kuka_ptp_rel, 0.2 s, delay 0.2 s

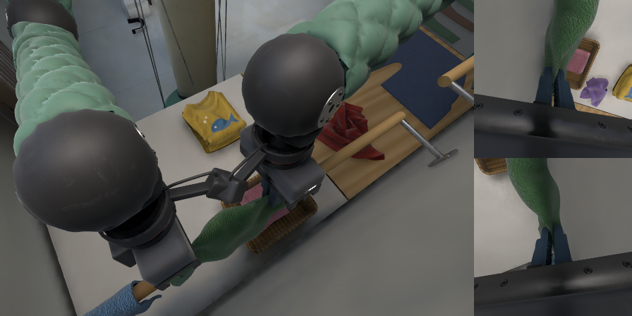R joints 62 -3 -36 62 34 -97 -84, 1010 107 431, 23 18 -96, 82 48 29, 6. L joints 78 40 -77 88 68 -90 -13, 929 242 430, 21 8 -98, -84 -50 -22, 5. Torso joints 934. Base. Camera 1031 163 798, -42 6 -91, 4 100 5

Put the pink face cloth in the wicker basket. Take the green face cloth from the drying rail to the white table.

R: PTP_REL {A1 -0.46, A2 0.69, A3 0.45, A4 2.84, A5 0.01, A6 0.05, A7 0.66}
R: GRIP(0.0)
L: PTP_REL {A1 0.71, A2 0.43, A3 -0.08, A4 1.84, A5 -1.64, A6 -0.45, A7 1.17}
L: GRIP(0.0)
